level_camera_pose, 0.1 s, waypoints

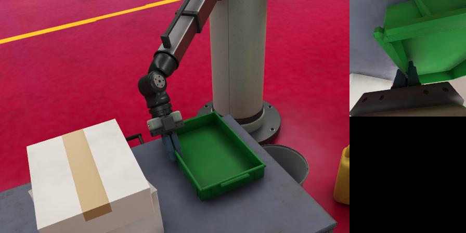R -67 716 802, 24 80 -55, 92 0 39, 9. Camera 1307, -6 58 81, 100 10 0
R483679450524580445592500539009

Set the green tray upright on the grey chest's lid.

R483679450523580445592500539028
